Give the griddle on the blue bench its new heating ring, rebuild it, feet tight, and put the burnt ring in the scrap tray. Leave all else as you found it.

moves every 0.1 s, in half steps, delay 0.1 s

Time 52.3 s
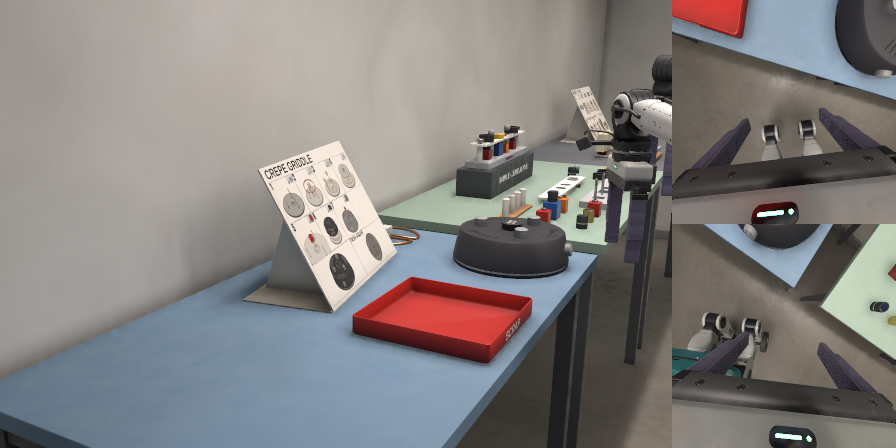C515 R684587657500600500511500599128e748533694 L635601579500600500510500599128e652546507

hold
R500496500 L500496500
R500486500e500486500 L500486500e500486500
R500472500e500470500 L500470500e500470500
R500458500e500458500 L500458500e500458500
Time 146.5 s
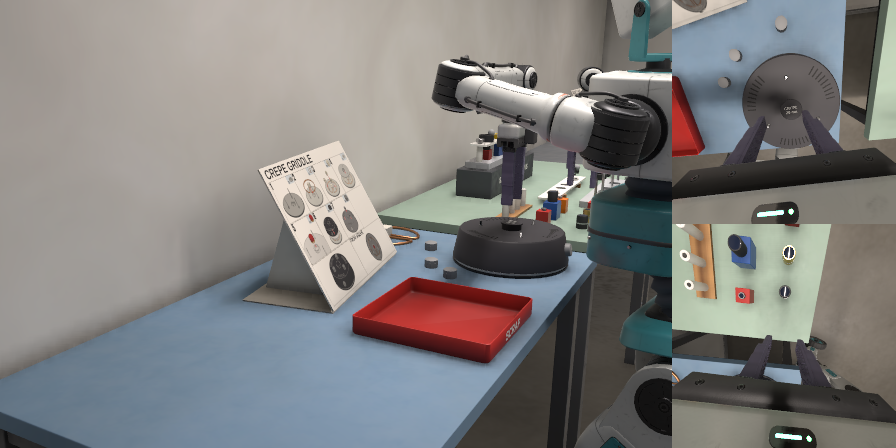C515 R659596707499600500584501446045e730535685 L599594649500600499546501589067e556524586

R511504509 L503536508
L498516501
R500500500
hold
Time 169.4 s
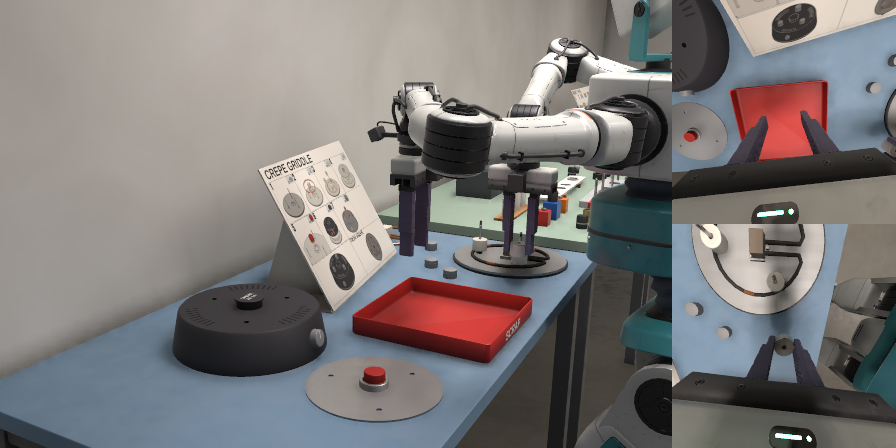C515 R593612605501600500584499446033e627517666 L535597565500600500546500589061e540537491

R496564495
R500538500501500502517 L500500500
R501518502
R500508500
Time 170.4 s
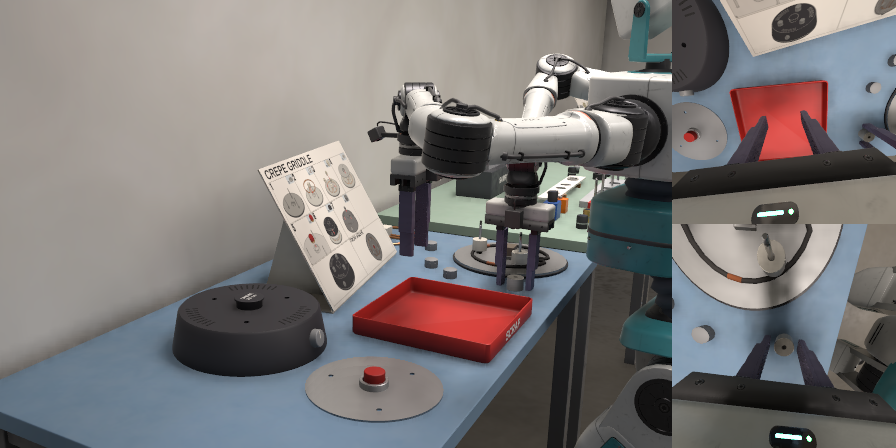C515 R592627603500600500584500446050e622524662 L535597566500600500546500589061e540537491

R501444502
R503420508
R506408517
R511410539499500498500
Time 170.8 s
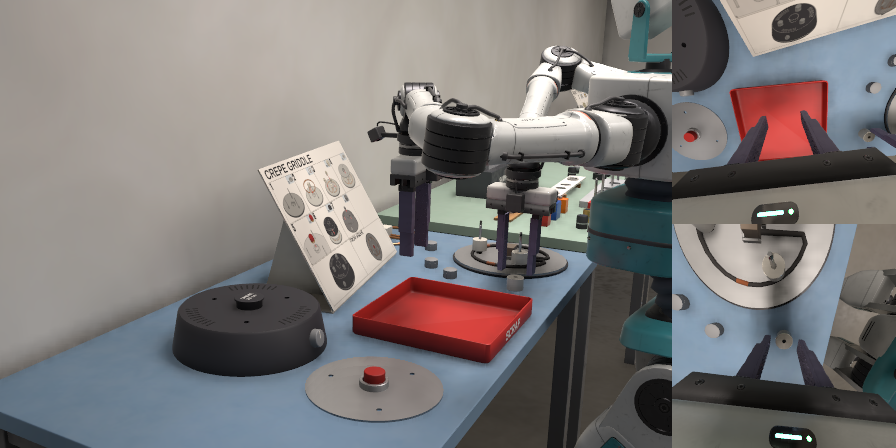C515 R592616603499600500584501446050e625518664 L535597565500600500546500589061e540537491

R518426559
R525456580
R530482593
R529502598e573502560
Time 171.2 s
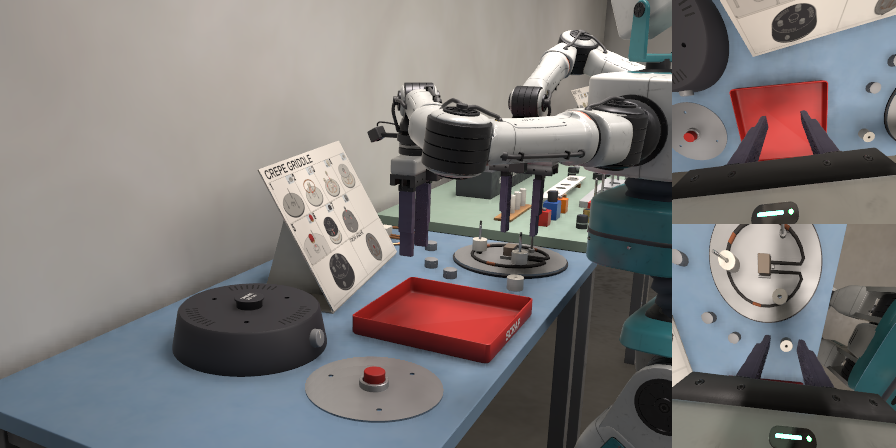C515 R596601615500600500584500446050e638511674 L535597565500600500546500589061e540537491

R526514588e565508548
R517522551
R506526517
R500516500
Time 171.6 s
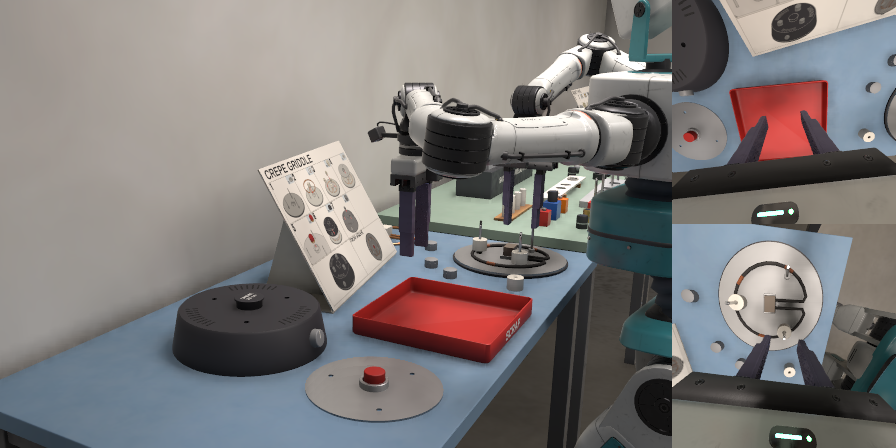C515 R601603633500600499584500446050e651513685 L536597566500600500546500589061e540537491

hold
hold
hold
R500526500
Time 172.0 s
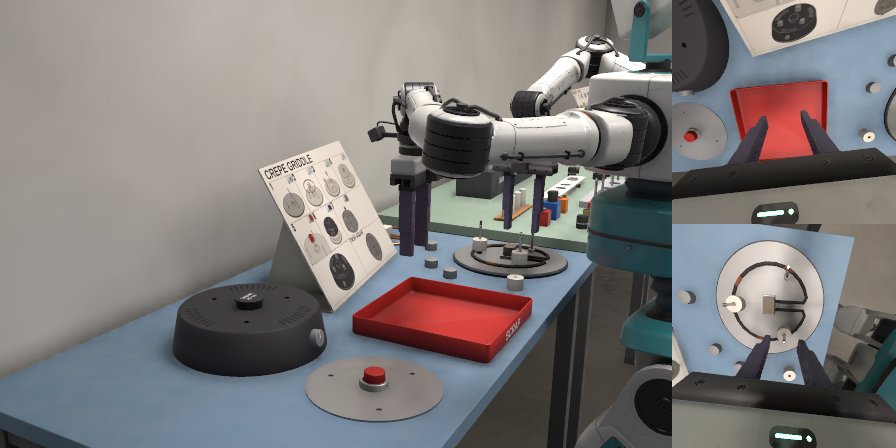C515 R601605633500600500584500446050e650514684 L535597566500600500546500589061e540537491

R500550500
R501562502
R500560500
R500550500
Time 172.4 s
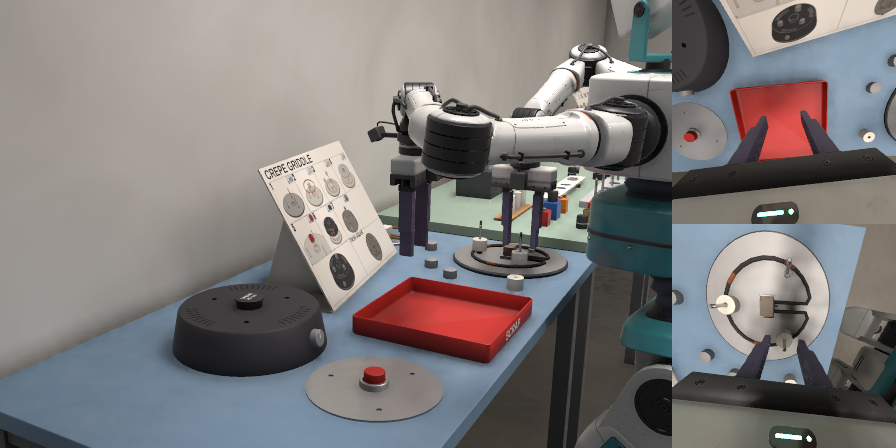C515 R601615633501600500584500446050e648518685 L535597566500600500546500589061e540537491

R500534500501500502460
R500518500501500502460
R500508500500500500460
hold
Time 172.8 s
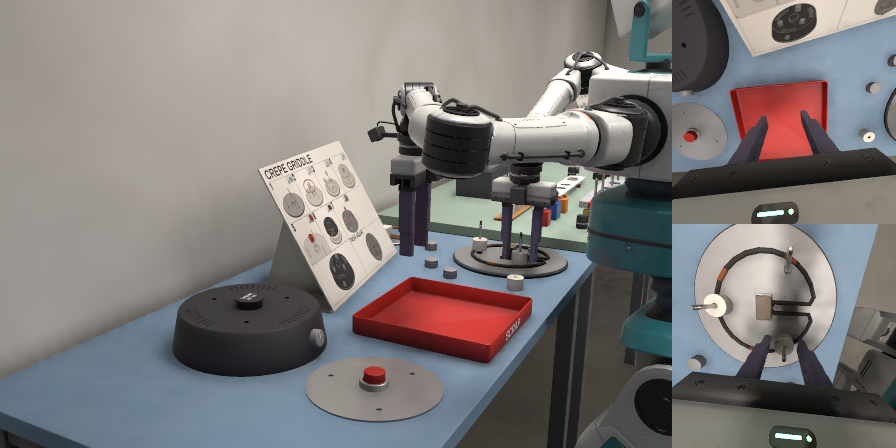C515 R601622633500600500584500446050e646523685 L535597566500600500546500589061e540537491

R500500500500500500460
R500500500500500500490
R500500500500500500490
R500500500500500500490
hold
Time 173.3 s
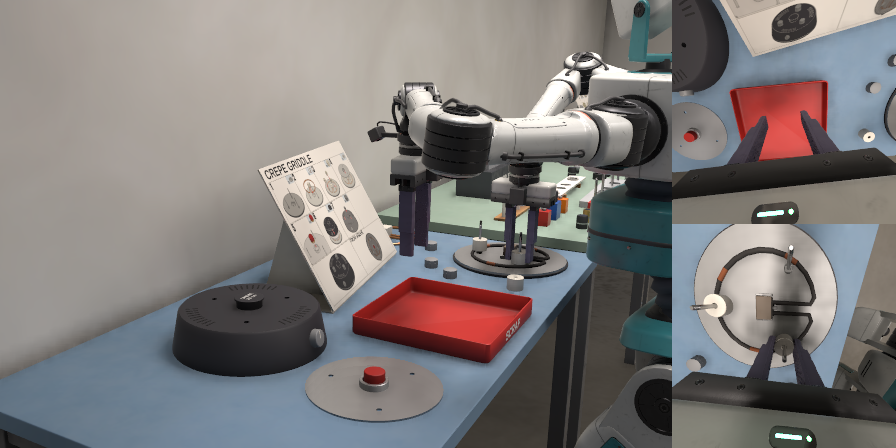C515 R601622633500600500584500446033e645523685 L535597566500600500546500589061e540537491

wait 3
R500468500e508476499 L485484482
R500432500e519458500 L470474462
R500408500e528450501 L467494452
R494406494e519452494 L468520456
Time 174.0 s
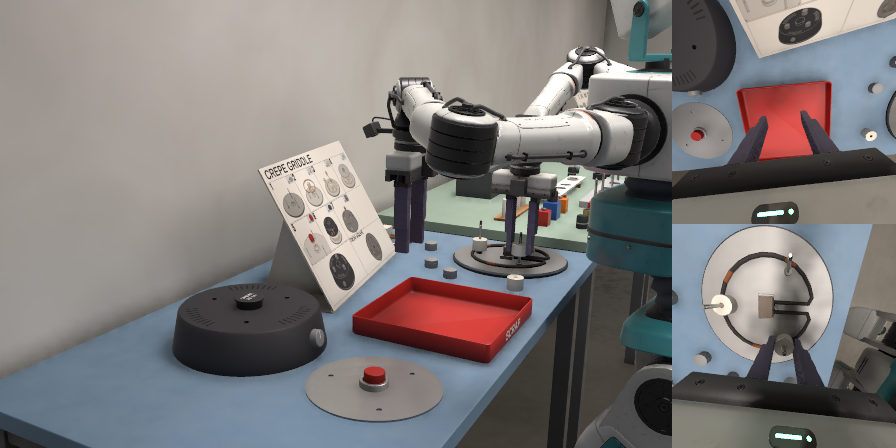C515 R601615633500600500584500446033e647519685 L532594562500600500546500589061e542537488

R464434468e476468472 L478520474
R428468438e429488448
R413496424e409504432 L497502499
R412514422e415518430 L500502500
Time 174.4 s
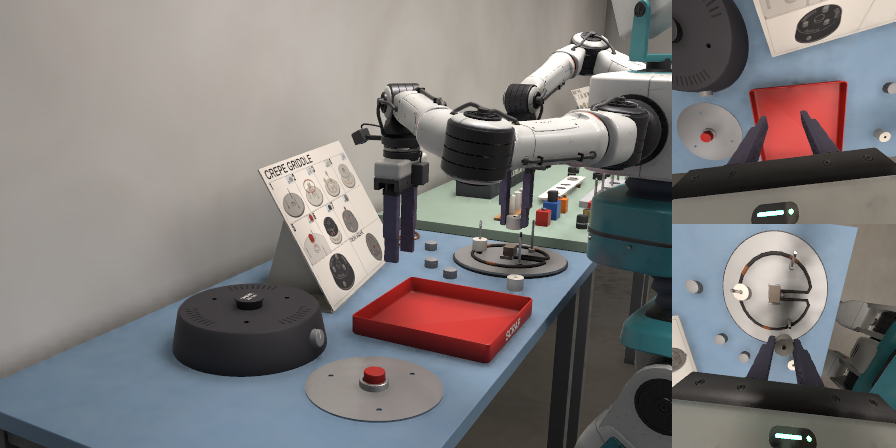C515 R594601626501600501584500446033e643512679 L528596556500600500546500589061e546538483

R427548434499500503500e426536437
R443578450
R462598469
R480600484
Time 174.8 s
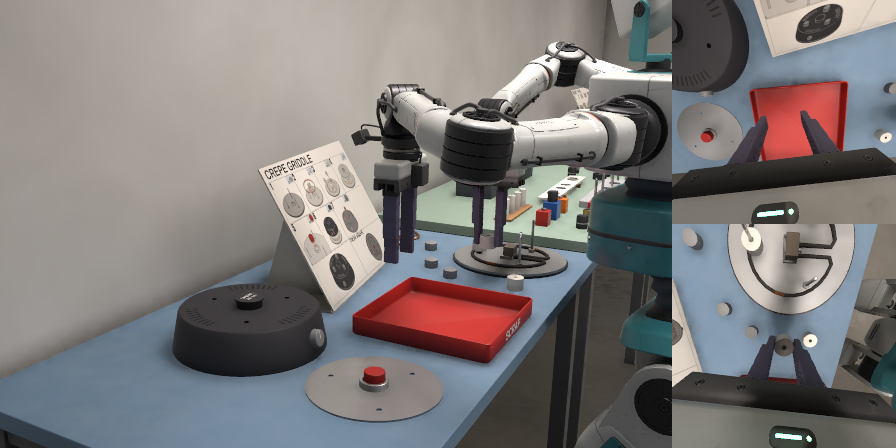C515 R578610612501600500584499446033e626519664 L528597556500600500546500589061e545538483

R494576494
R500546500499500503517
R501522502
R501508502500500500500
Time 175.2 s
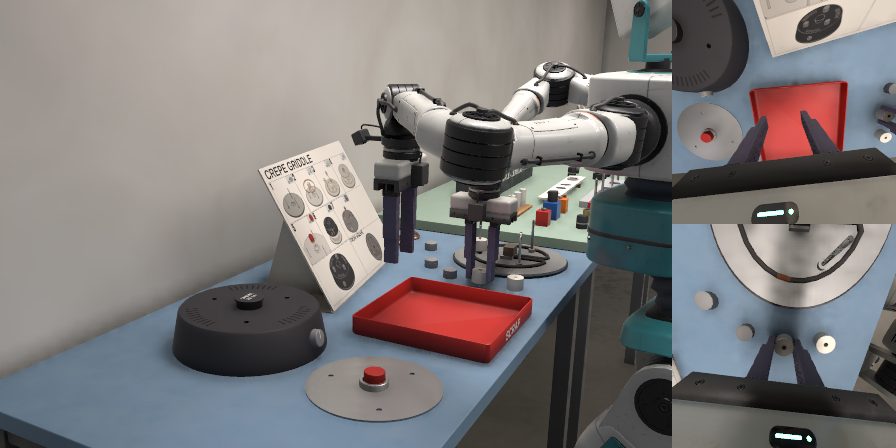C515 R575626610500600500584500446033e621528661 L528597556500600500546500589061e545538483

R500502500
hold
hold
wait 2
R500474500
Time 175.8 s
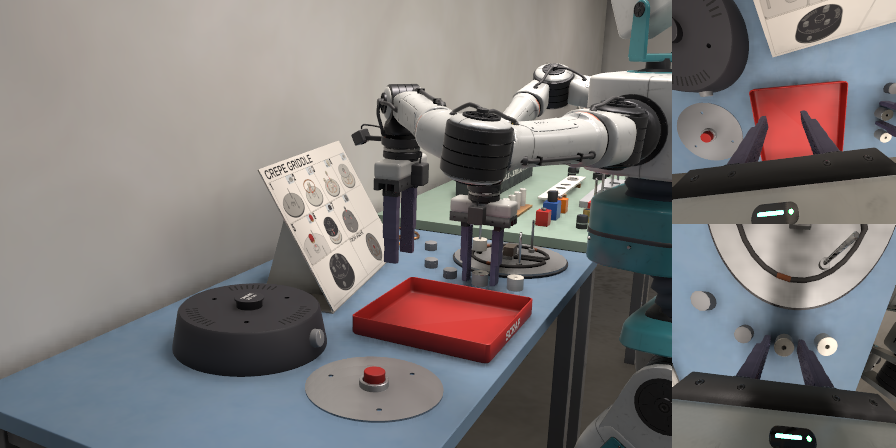C515 R575627610500600500584500446050e621529661 L528597556500600500546500589061e546538483

R501444502
R502416512
R505404528
R511412556
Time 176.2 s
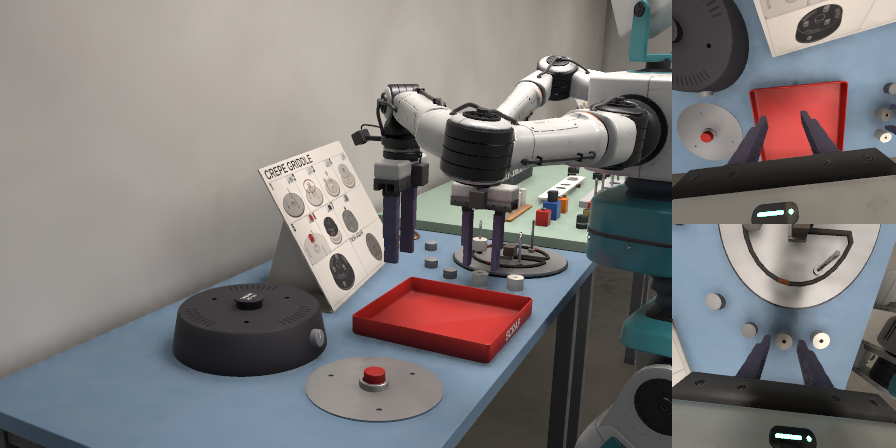C515 R576616611500600500584500446050e623523663 L528597556500600500546500589061e546538483

R515432581
R519458599e561476555
R520478609
R521492611
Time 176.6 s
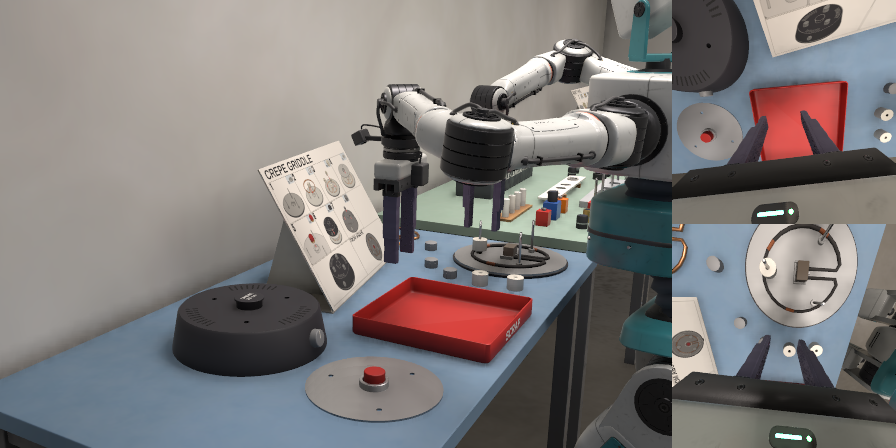C515 R578601627500600500584500446050e635515674 L528597556500600500546500589061e546538483

R522502613
R520510609
R518516597
R512522559
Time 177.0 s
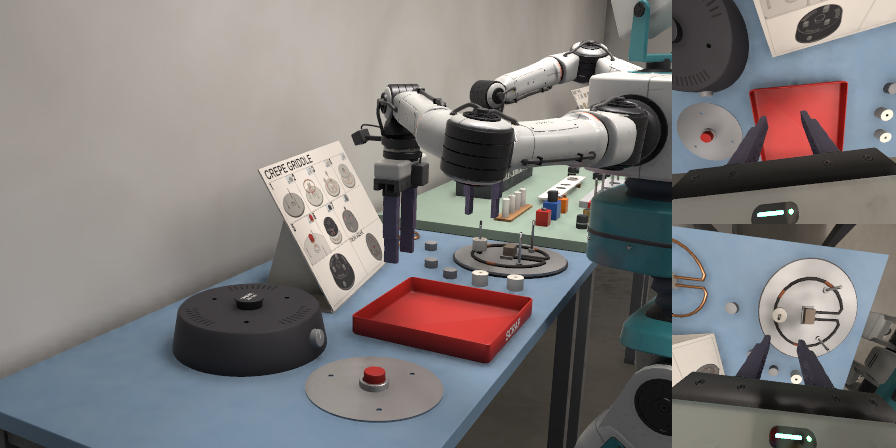C515 R583601651500600499584500446050e649517685 L528597556500600500546500589061e546538483

R503524520
R498514501
R499504498
hold
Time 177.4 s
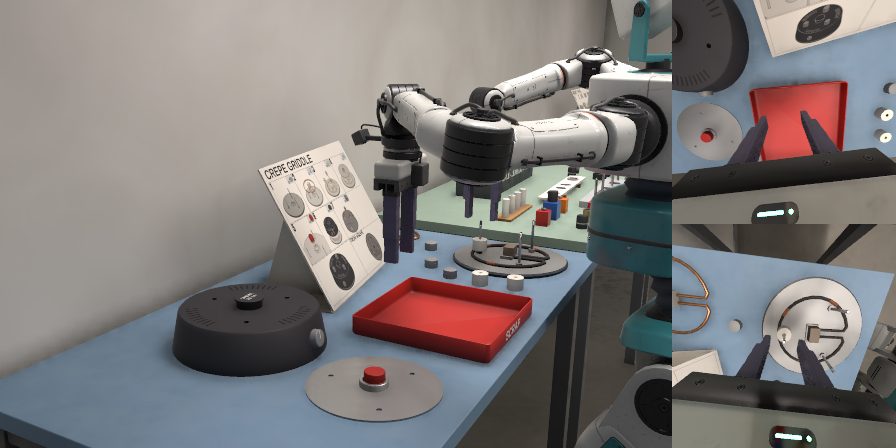C515 R584605659500600500584500446050e652520688 L528597556500600500546500589061e546538483

hold
R500526500
R500550500e492518501
R500564500e490526501
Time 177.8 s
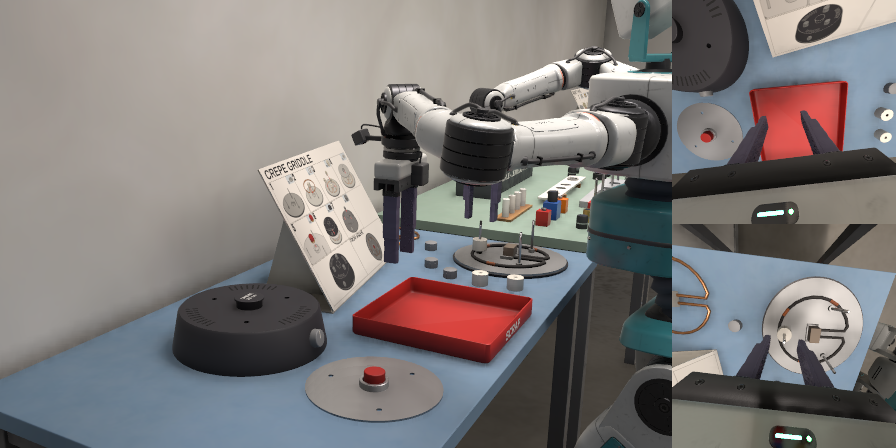C515 R584607659500600500584500446050e651521688 L528597556500600500546500589061e546538483

R500560500e490528501
R500550500e492524501
R500534500500500500460e493512498
R500518500500500500460e498510501
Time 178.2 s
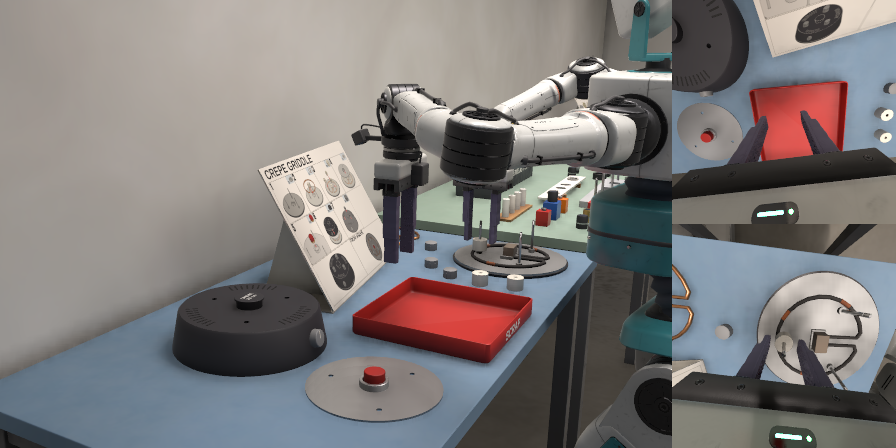C515 R584620659500600500584500446050e649527688 L528597556500600500546500589061e546537483

R500508500501500502460e501508502
R500502500501500502460
R500502500500500500490
R500502500500500500490
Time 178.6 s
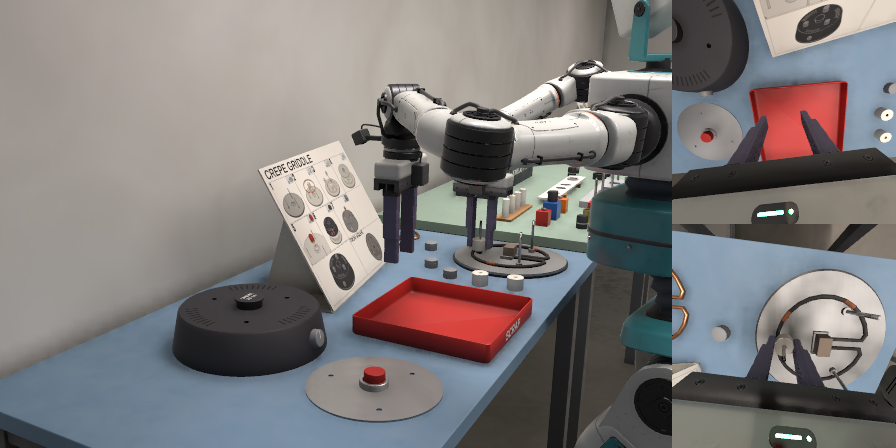C515 R584622659500600500584500446033e649528688 L528597556500600500546500589061e546538483

R500502500500500500490
hold
hold
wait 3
R500468500
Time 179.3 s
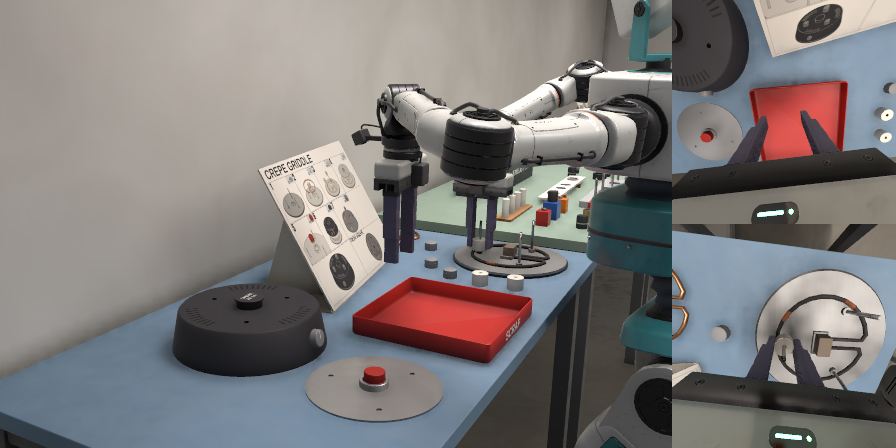C515 R584622659500600500584500446033e649528688 L528597556500600500546500589061e546538483

R500434500
R500408500
R496404508
R479430543e504472494
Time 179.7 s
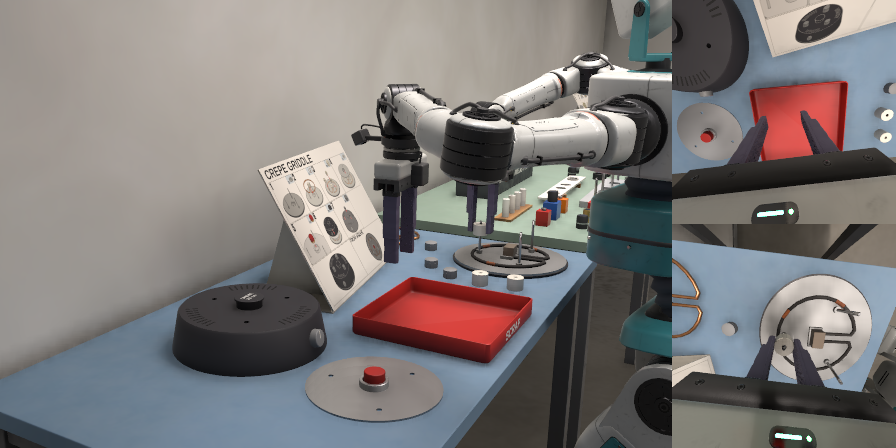C515 R584610659499600500584501446033e651522688 L528597556500600500546500589061e546538483

R459468584e492496494
R449498600e478514493
R449516600e470528491
R457548584
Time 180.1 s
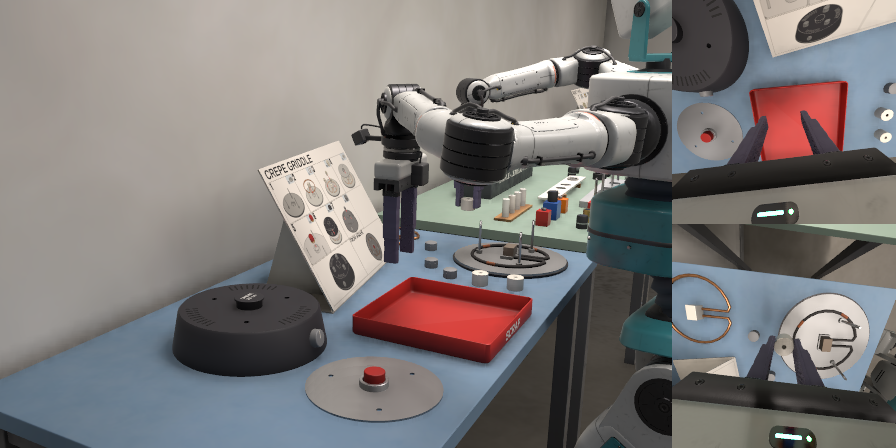C515 R577601673500600499584499446033e650520687 L528597556500600500546500589061e545538483

R467580564
R480600541
R490600520
R494576508
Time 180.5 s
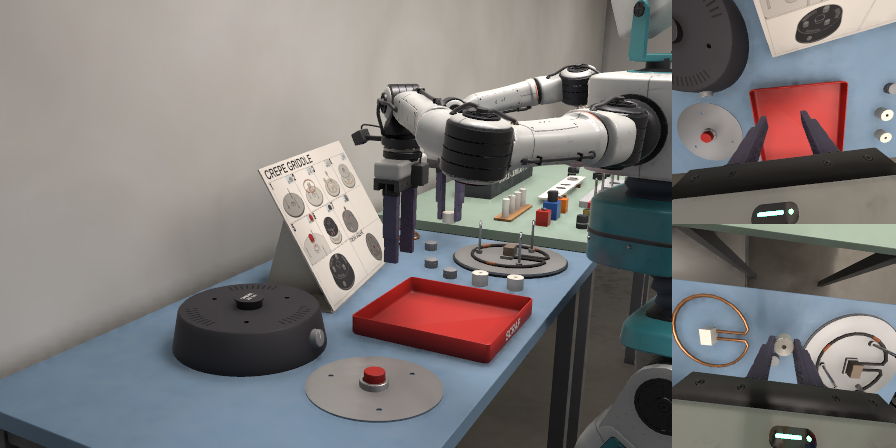C515 R570615688501600499584499446033e643532685 L528597556500600500546500589061e546538483

R499544503501500502517
R500520500
R500508500
R500504500
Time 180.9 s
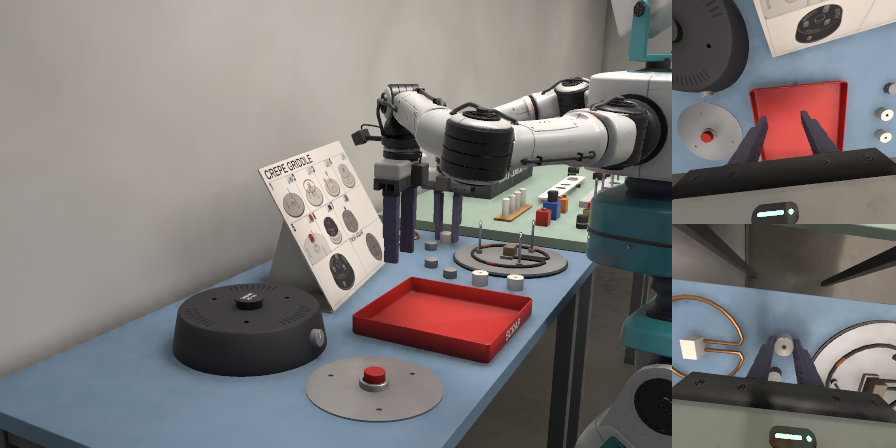C515 R569627689500600500584500446033e642538684 L528597556500600500546500589061e546538483

hold
hold
hold
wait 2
R500474500 L519490525500500500490
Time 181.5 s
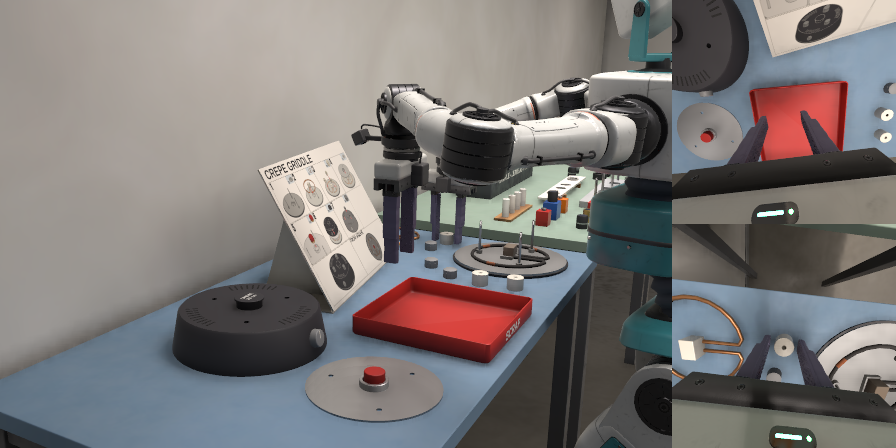C515 R569627689500600500584500446050e642538684 L528597556500600500546500589061e546538483

R503444501 L539482552
R512416504 L554484570
R529404505 L561490579
R554408509e556440523 L564494584e458482582
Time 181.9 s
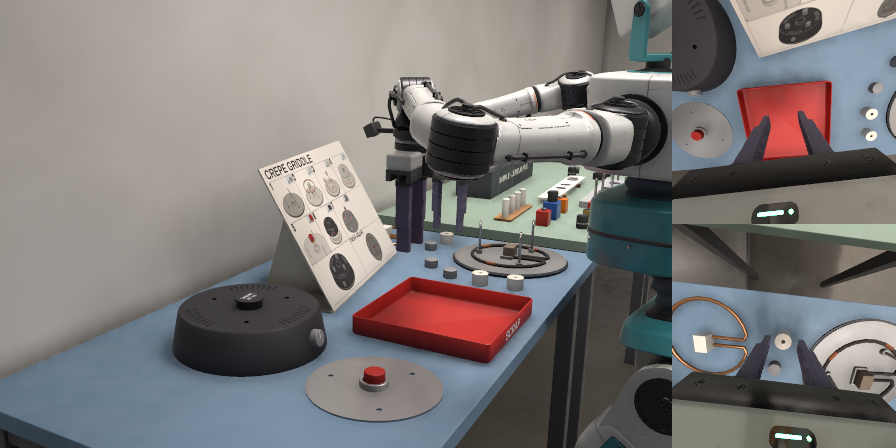C515 R571616689499600500584501446050e644532686 L535594565500600500546500589051e540536491

R577424514499500498500 L565496586
R595444518 L564496584
R604460520 L564498584
R609474522 L564498584
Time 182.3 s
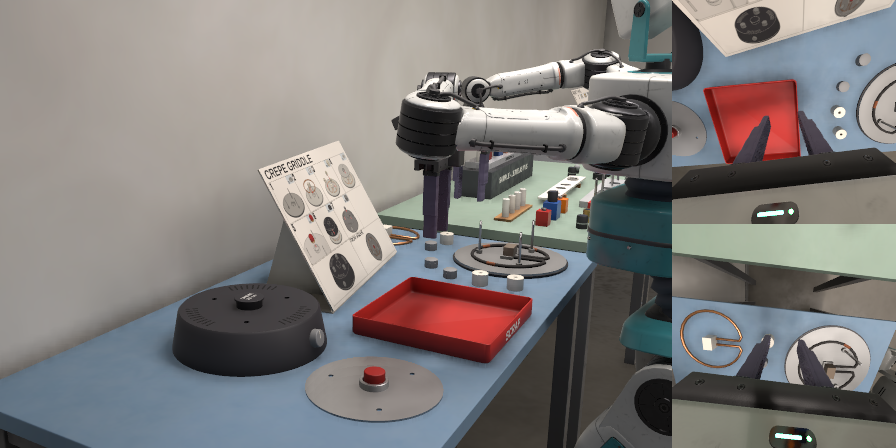C515 R586599692499600501584501446050e661521692 L549593583500600499546501589051e532533511

R613484523 L564498584e493488608
R613492523 L564500584e500486606
R613496523 L564500584e508490605
R615500522 L564500584e517494604
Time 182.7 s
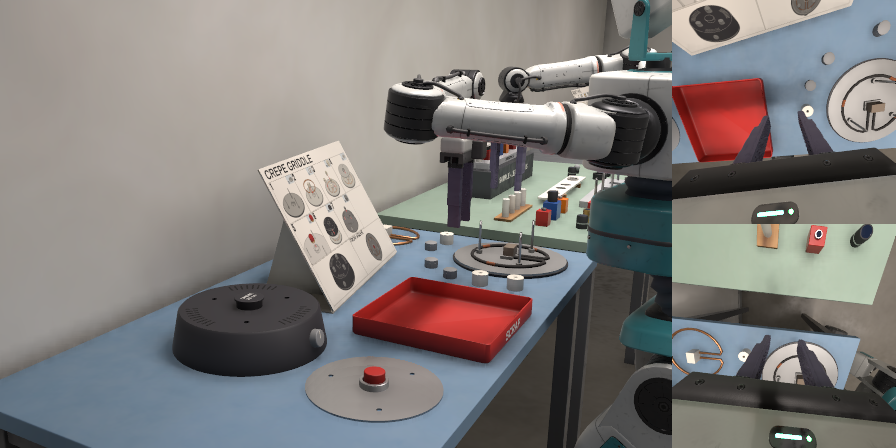C515 R609595697499600500584501446050e685520696 L563593602500600499546501589051e530531535

R613500523 L564502584e523492600
R613502523 L564504584
R613504523 L563504584
R613504523 L563506584
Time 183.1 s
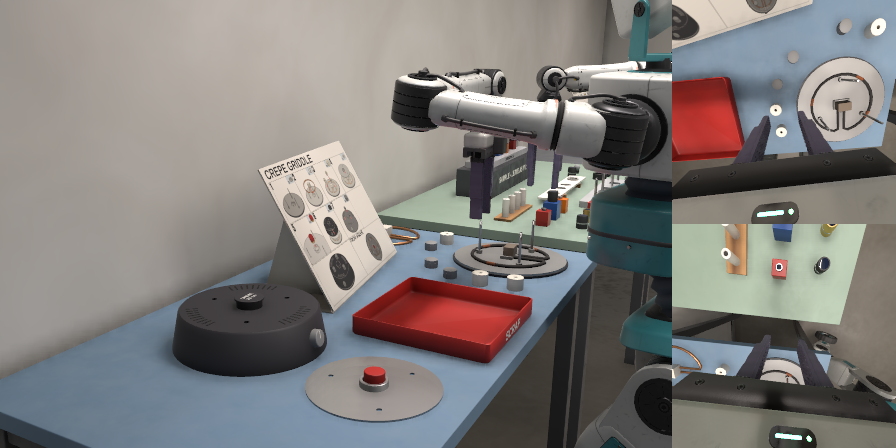C515 R634594702499600500584501446050e709525694 L577593620500600499546501589051e536529558

R611504521 L563508584
R602510520 L563514584
R586512517 L561520581e559506575
R552508510 L555532574e557508563
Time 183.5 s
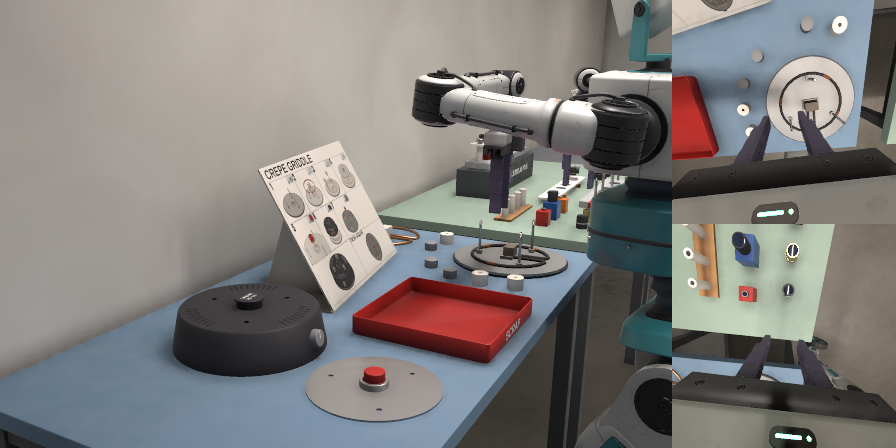C515 R657596706499600500584501446050e730536685 L591595638500600499546501589051e547530578

L545542563
R501500502 L525542536
L506532511
L498516501
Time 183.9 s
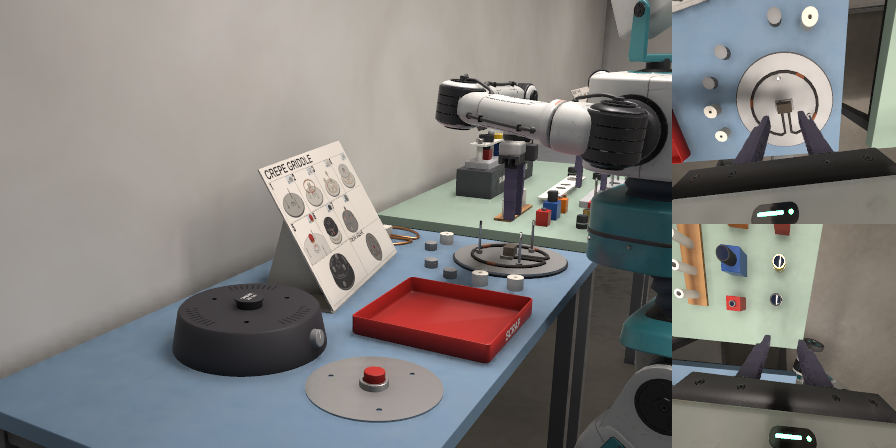C515 R664597707500600500584500446050e734539682 L601603651500600499546501589051e558533590

hold
hold
L498524501
L496550501
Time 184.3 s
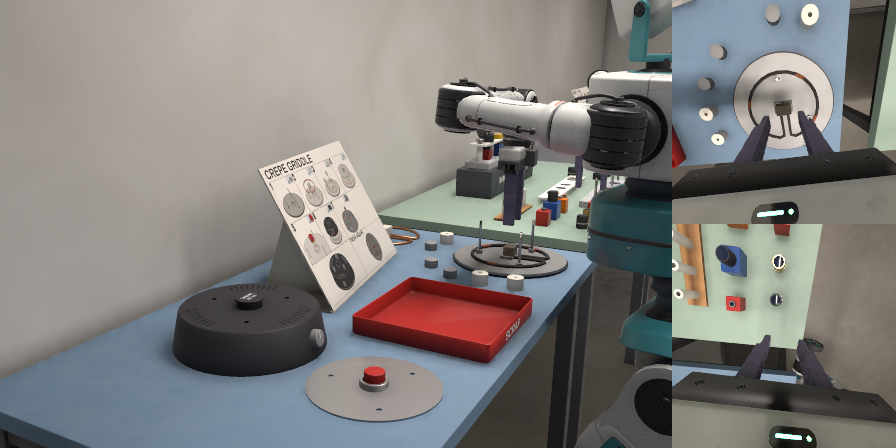C515 R664597707500600500584500446050e734539682 L600605651500600500546500589051e558534590

L498564501
L500562500
L500550500
L499534498500500500460
